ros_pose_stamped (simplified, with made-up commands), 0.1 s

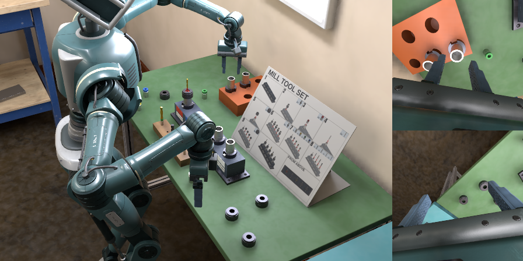R 261 -450 1030, 0 0 -100, 29 96 -1, 110. L 540 227 969, 0 2 -100, -95 31 0, 46. Base. Camera 35 -1441 2014, 17 77 -61, 98 -21 0
right_pose: {position: {x: 0.2611, y: -0.4500, z: 1.0295}, orientation: {x: -0.146, y: -0.989, z: 0.002, w: 0.002}}
right_gripper: {position: 0.1100}
left_pose: {position: {x: 0.5396, y: 0.2272, z: 0.9688}, orientation: {x: -0.589, y: 0.808, z: 0.006, w: 0.005}}
left_gripper: {position: 0.0455}
base: {forward: 0.0000, left: 0.0000, turn_left: 0.000}

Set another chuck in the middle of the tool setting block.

right_pose: {position: {x: 0.2613, y: -0.4499, z: 1.0293}, orientation: {x: -0.146, y: -0.989, z: 0.002, w: 0.002}}
left_pose: {position: {x: 0.5418, y: 0.2277, z: 0.9558}, orientation: {x: -0.589, y: 0.808, z: 0.006, w: 0.005}}
